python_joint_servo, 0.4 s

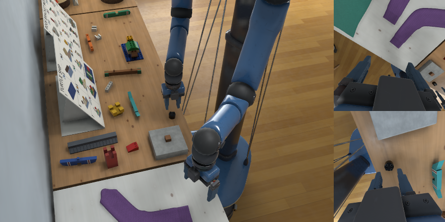R joints -43 -20 105 0 -85 -18, 243 -62 78, 0 0 -100, 88 -48 0, 41. L joints 22 23 90 0 -112 -22, 527 394 262, 0 0 -100, 0 -100 0, 94. Torso joints 817. Base. Camera 1017 788 1258, -45 -52 -73, -77 64 2
right.servo_j([-0.753, -0.349, 1.827, 0.003, -1.476, -0.319])
right.gripper.move(0.041)
left.servo_j([0.380, 0.395, 1.563, 0.000, -1.958, -0.380])
left.gripper.move(0.094)
torso.move(0.817)
base.move(0.000, 0.000, 0.000)

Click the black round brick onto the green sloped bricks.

right.servo_j([-0.756, -0.322, 1.679, 0.004, -1.353, -0.317])
